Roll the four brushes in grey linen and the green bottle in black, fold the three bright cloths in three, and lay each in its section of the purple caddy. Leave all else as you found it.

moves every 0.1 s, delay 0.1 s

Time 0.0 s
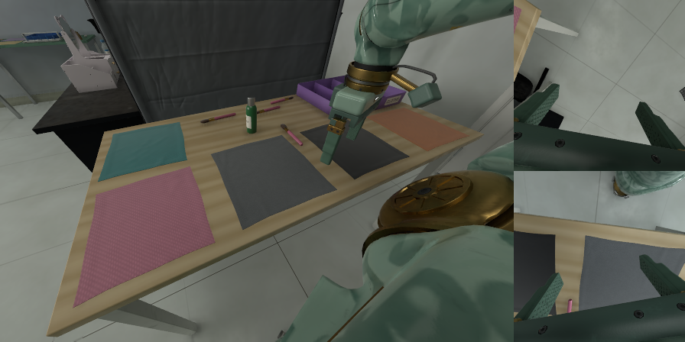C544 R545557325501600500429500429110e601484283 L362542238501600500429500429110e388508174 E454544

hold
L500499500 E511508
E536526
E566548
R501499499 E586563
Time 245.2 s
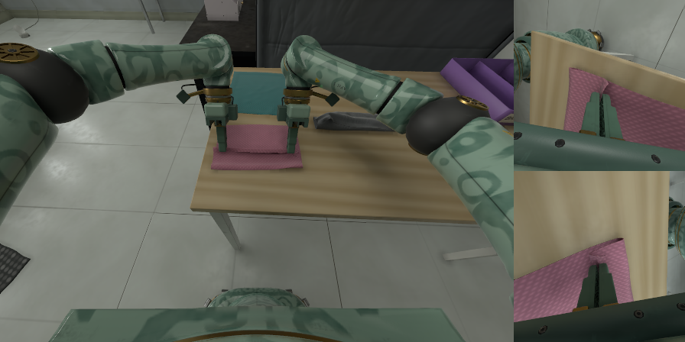C557 R525596327499589455497455411012e576548300 L475595329498589455503545589003e426531303 E500557

R500499501513501500500 L500499501514500499500
R500499501513500500500 L500499501513500500503
R501501502513500500500e511510495 L500500502513500500500
R500501503513500500505 L500500503513500500503
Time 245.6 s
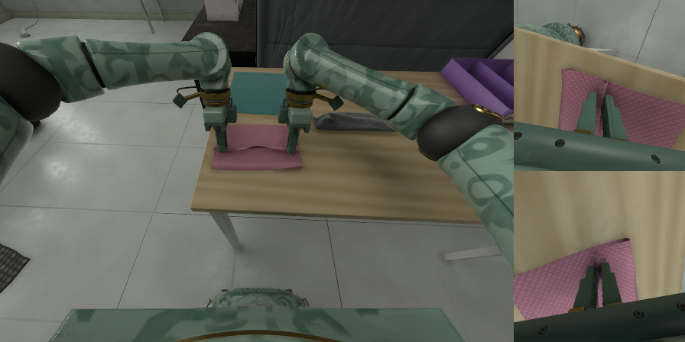C557 R525596328499596473497473404008e581551298 L475596329499596474503526596011e419528302 E500557

R500500503513501500500 L500500503513500500500
R500500503513501500500 L500500503513500499500
R500500504511500500500 L500500504510500499500
R500500506508500499500 L500500506508500500500
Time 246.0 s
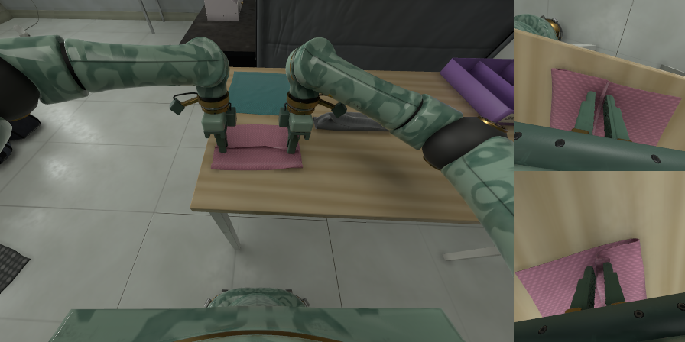C557 R525596330500600492497492400013e585554296 L475596331500600491503509600014e414527300 E500557

R501500507506500499500 L500500507507500500500
R501500507506500500500 L500499507506500500500
R500500510 L500499510
R500499514501500500504 L500499515501500500504
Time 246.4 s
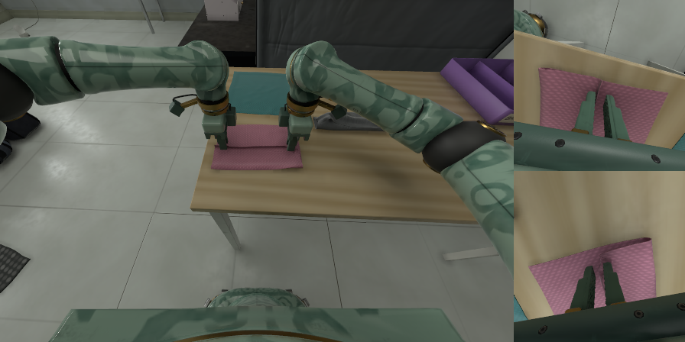C557 R525597334500600500497500400013e585555296 L475596335500600500503500600014e413528300 E500557

R500495518 L500496518
R500491520500500500507 L501491520501500500507
R501489524 L501488524
R501491528 L501491528500500500500
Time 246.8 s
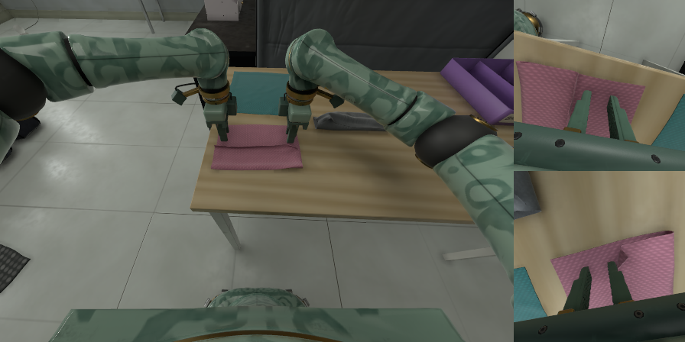C557 R525594343500600499497499400025e580552298 L476593344500600500503500600025e418528302 E500557

R500500529e479501505 L500499529
R500507526e479506503 L500507526
R500506515 L500506515
L500501505
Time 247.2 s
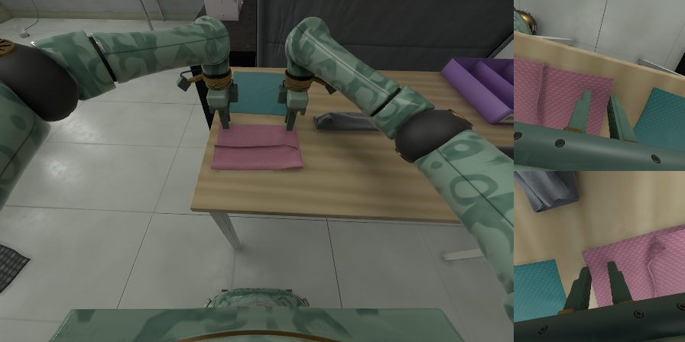C557 R526595353500600499497499400025e572552299 L476594355500600499503501600025e426530303 E500557

hold
L500500499
hold
hold
